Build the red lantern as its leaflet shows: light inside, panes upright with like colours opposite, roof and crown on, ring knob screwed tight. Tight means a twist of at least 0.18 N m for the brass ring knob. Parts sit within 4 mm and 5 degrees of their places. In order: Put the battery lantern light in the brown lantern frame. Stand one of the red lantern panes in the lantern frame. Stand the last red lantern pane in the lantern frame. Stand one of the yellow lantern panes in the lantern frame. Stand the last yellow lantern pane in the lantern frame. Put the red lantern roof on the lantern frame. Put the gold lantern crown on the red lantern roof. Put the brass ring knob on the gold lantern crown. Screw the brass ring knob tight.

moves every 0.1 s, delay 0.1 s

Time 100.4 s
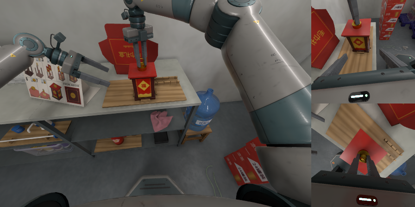C549 R482572387500600500585500553027e551515337 L439578368573564525533500405128e347561283

R501499499500569500500
R501499499500569500500
R501499499500569500500e493490495
R501499499500570500500
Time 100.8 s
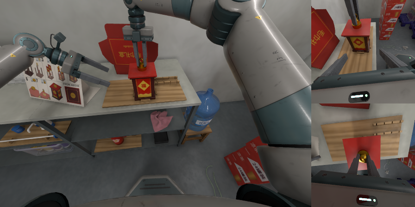C549 R482572387500600500597500478027e551512336 L439578368573564525533500405128e347561283

R501499499500570500500
R501499499500570500500
R501499499500570500500
R501499499500569500500
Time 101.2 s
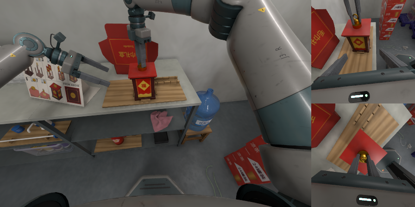C549 R482572387500600500561500421027e550508334 L439578368573564525533500405128e347561283

R501499499500569500500
R501499499500558500500
R501499499500537500500
hold
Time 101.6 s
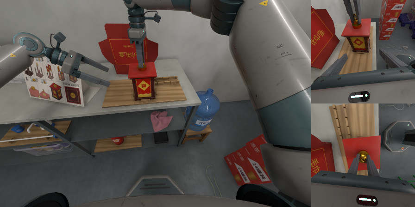C549 R482572387500600500479500402027e548505332 L439578368573564525533500405128e347561283

hold
hold
hold
R501499499500500500513
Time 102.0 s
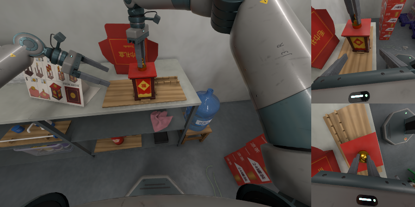C549 R482572387500600500465500406027e548504332 L439578368573564525533500405128e347561283

hold
hold
hold
R502499498500497500500
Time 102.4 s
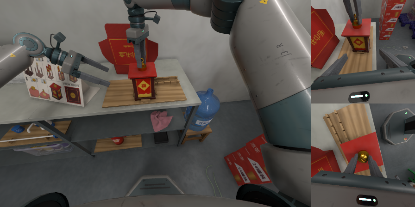C549 R482572387500600500465500406040e548504332 L439578368573564525533500405128e347561283

R502499498500478500500
R501499498500457500500
R501499499500441500500
R502500499500434500500
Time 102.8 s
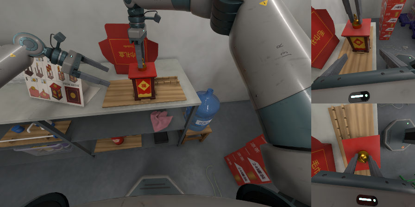C549 R482572387500600500492500400040e548505333 L439578368573564525533500405128e347561283

R502500499500432500500
R502499499500431500500
R501499498500431500500
R501499499500431501500
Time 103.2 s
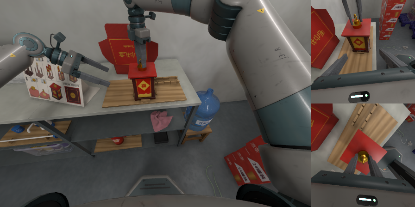C549 R482572387500600500556500417040e549509334 L439578368573564525533500405128e347561283

R501499499500431500500
R501500499500431500500
R501499498500430500500
R501499498500430500500
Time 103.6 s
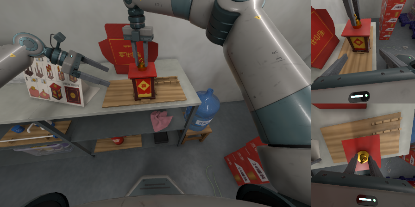C549 R482572387500600500598500481040e550512336 L439578368573564525533500405128e347561283

R501499499500430501500
R502499499500431500500e498508503
R502499499500431500500
R501499499500431500500
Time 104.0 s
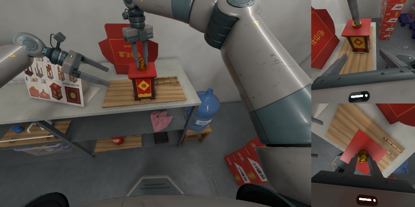C549 R482572387500600500583500556040e551515337 L439578368573564525533500405128e347561283

R501500498500431500500
R501499499500431500500
R502499498500431500500
R501499499500431500500
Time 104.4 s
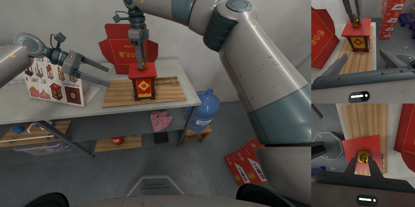C549 R482573387500600500519500598040e551518338 L439579368573564525533500405128e347561283

R501499498499431500500
R501499499500430500500
R501499499500430500500
R501499499500430500500
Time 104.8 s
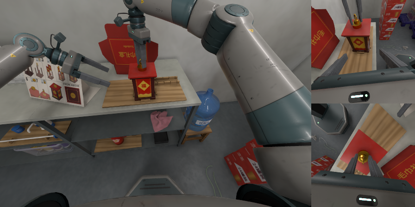C549 R482572387500600500444500583040e551520339 L439579368573564525533500405128e347561283

R502500499500431500500
R501499498500435500500
R501499498500453500500
R501499499500473500500
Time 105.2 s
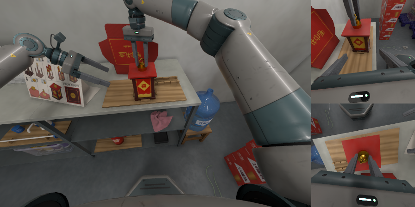C549 R482573387500600500401500511040e551522340 L439579368573564525533500405128e347561283

hold
hold
hold
R502499498500501500460
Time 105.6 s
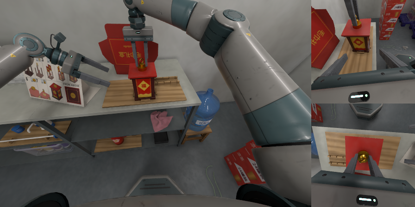C549 R482573387500600500400500496040e551523340 L439579368573564525533500405128e347561283

hold
hold
hold
R501499498500503500500
R501499498500522500500
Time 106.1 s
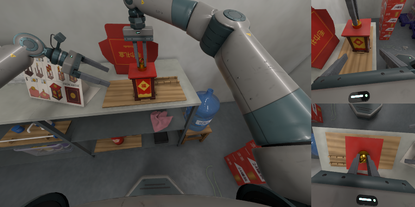C549 R482573387500600500400500496027e551523340 L439579368573564525533500405128e347561283

R501499499500543500500
R501499499500559500500e496494498
R501499499500566500500
R501499499500568500500
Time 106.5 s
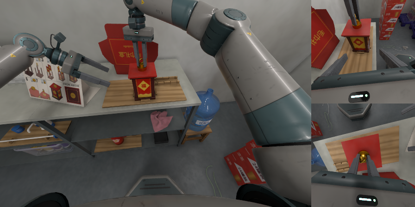C549 R482573387500600500406500533027e551522339 L439579368573564525533500405128e347561283

R501499499500569500500
R501499499500570500500
R501499499500570500500
R500499499500570500500
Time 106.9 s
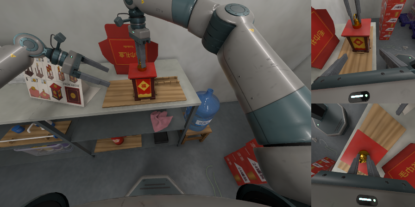C549 R482573387500600500456500590027e551520339 L439579368573564525533500405128e347562283

R500499499500569500500
R500499499500569500500
R501499499500569500500
R501499499500570500500
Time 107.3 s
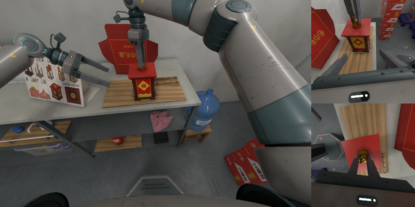C549 R482573387500600500532500595027e551518338 L439579368573564525533500405128e347562283

R501499499500570500500e494492497
R501499499500570500500
R501499499500569500500
R501499499500569500500
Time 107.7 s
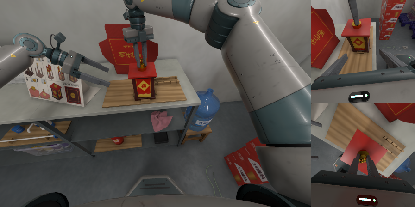C549 R482573387500600500590500544027e551515337 L439578368573564525533500405128e347562283

R501499499500569500500
R501499499500570500500
R501499499500570500500
R501499499500570500500
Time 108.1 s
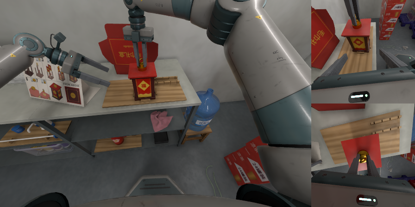C549 R482573387500600500595500467027e551512336 L439578368573564525533500405128e347561283

R501499499500569500500
R501499499500569500500e491490495
R501499499500569500500
R501499499500570500500
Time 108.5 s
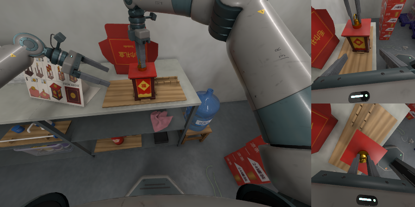C549 R482573387500600500544500410027e550509335 L439578368573564525533500405128e347561283

R501499499500566500500
R501499499500548500500
hold
R501499499500510500500
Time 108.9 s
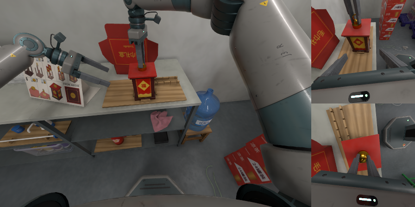C549 R482573387500600500473500404027e548505333 L439578368573564525533500405128e347561283

hold
hold
hold
R501499499500500500513
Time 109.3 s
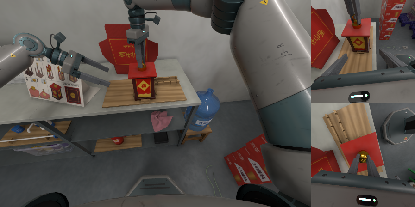C549 R482573387500600500464500407027e548504332 L439578368573564525533500405128e347561283

hold
hold
hold
R502494498500496500500
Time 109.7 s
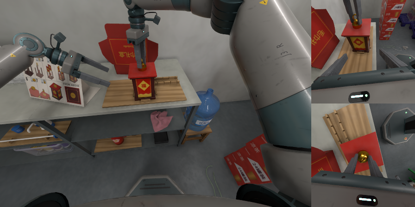C549 R482573387500600500464500407040e548504332 L439578368573564525533500405128e347561283

R502486498500489500500
R501482498500474500500
R501486499500455500500
R501493498500440500500
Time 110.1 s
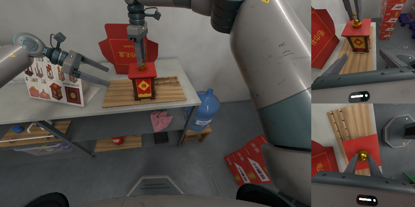C549 R482569387500600500481500402040e548504332 L439578368573564525533500405128e347561283

R502498499500432500500
R502499499500429500500
R501499499500428500500
R501499498500428500500
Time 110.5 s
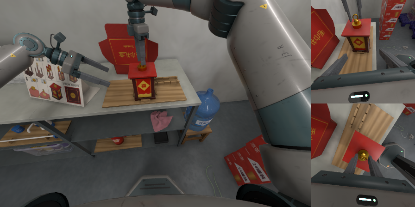C549 R482568387500600500553500415040e549507333 L439578368573564525533500405128e347561283

R501499498500428500500
R502500499500428500500
R501499499500427500500
R501499499500427500500
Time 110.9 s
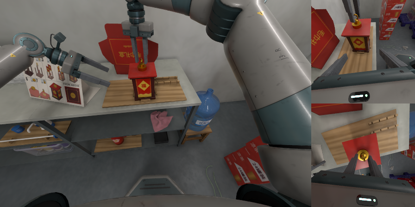C549 R482568387500600500598500481040e549510335 L439578368573564525533500405128e347561283

R501499499500428501500
R501499499500428501500
R501500498500428500500
R501499498500428500500
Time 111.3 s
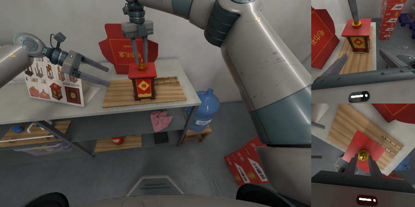C549 R482568387500600500581500559040e550514337 L439578368573564525533500405128e347561283

R501499498500428500500e496506502
R501499499500428500500
R502499499500428500500
R502499499500427500500
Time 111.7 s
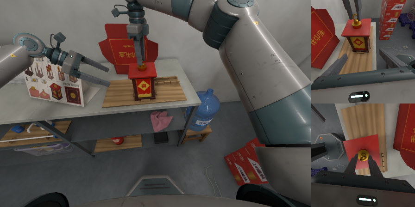C549 R482568387500600500522500597040e550516337 L439578368573564525533500405128e347561283

R501499499500427500500
R501499498500428500500
R501499498500428500500
R501500498500428500500
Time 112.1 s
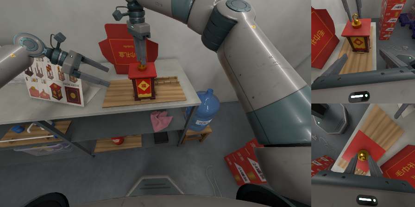C549 R482568387500600500436500577040e550518338 L439579368573564525533500405128e347561283

R501500499500428500500
R502499499500428500500
R502499499500428500500
R501499498500440500500
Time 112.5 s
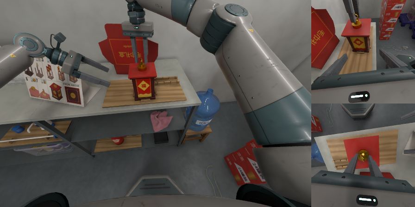C549 R482568387500600500400500505040e550520339 L439579368573564525533500405128e347561283

R501499499500461500500
hold
hold
hold
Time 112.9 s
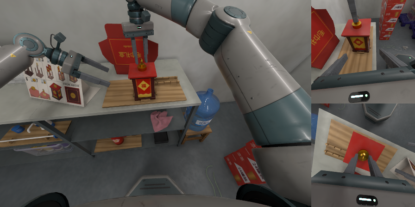C549 R482568387500600500407500462040e550521339 L439579368573564525533500405128e347561283

hold
R502499498500500500467
hold
hold
hold
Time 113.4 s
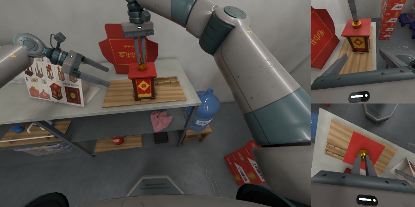C549 R482568387500600500408500462005e550521339 L439579368573564525533500405128e347561283

R501499498500513500500
R501499498500534500500
R501499498500554500500
R501499499500566500500
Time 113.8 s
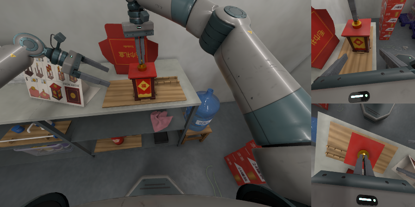C549 R482568387500600500405500468006e550521339 L439579368573564525533500405128e347561283

R501499499500571500500
R501499499500572500500
R501499499500572500500e496493497
R501499499500572500500
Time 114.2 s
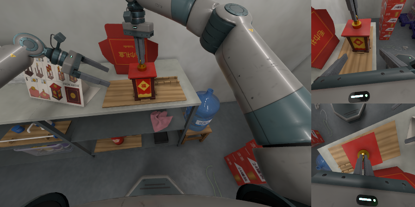C549 R482568387500600500412500548006e550520339 L439578368573564525533500405128e347561283

R501499499500572500500
R501499499500573500500
R501499499500573500500
R501499499500573500500
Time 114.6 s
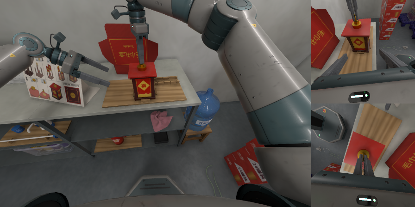C549 R482568387500600500475500597006e550517338 L439578368573564525533500405128e347561283

R501499499501560499500
R501499499501539500500
hold
hold
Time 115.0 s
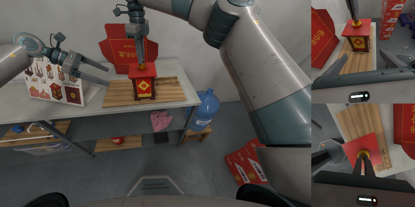C549 R482568387500600500542500591010e550515337 L439578368573564525533500405128e347561283

R501499499500503500496
R501499499500502500504
hold
hold
R501499499500502500529
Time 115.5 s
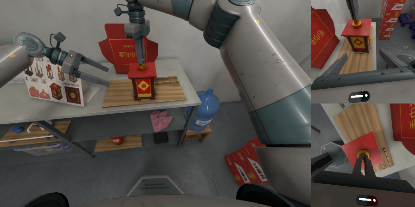C549 R482568387500600500546500589011e550515337 L439578368573564525533500405128e347561283

hold
hold
hold
R501493498
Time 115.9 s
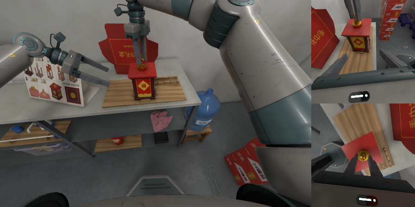C549 R482568387500600500547500588040e550515337 L439578368573564525533500405128e347561283

R501483498
R502468496500500500540
R504454493500500500540
R510452482500500500540
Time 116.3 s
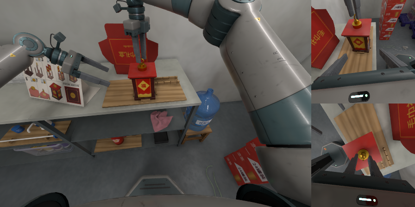C549 R482564387500600500548500588045e549513336 L439578368573564525533500405128e347561283

R518462467500500500524
R526476454
R530487447
R529493449
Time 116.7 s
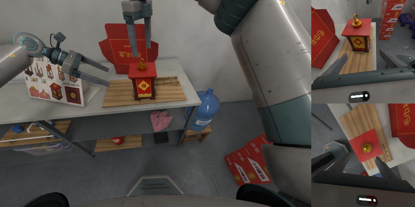C549 R486551378500600500548500588100e556505333 L440578368573564525532500405128e347561283

R523496456e538491494
R516498469
R509499482
hold
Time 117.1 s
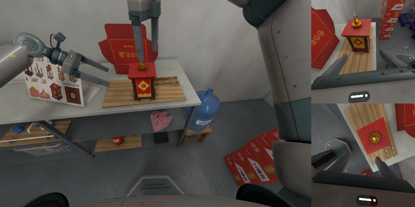C549 R493549365500600501548499588100e570501331 L439578368573564525532500405128e347561283

R502500497
hold
hold
hold
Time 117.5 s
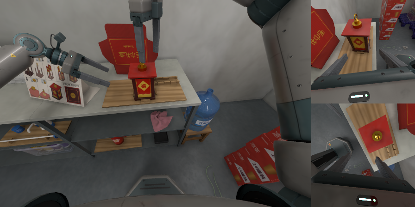C549 R494549362500600500548500588100e571501331 L439579368573564525533500405128e347562283

hold
hold
hold
hold
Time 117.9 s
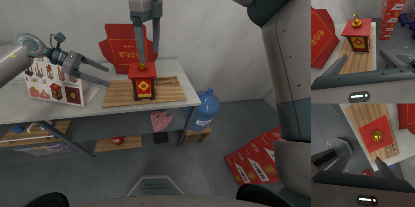C549 R494549362500600500548500588100e571501331 L439578368573564525533500405128e347562283

hold
hold
hold
hold
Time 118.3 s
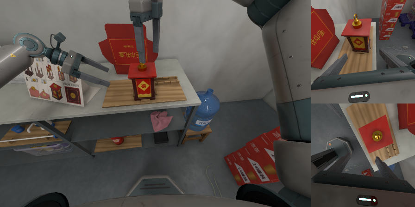C549 R494549362500600500548500588100e571501331 L439578368573564525533500405128e347561283

done
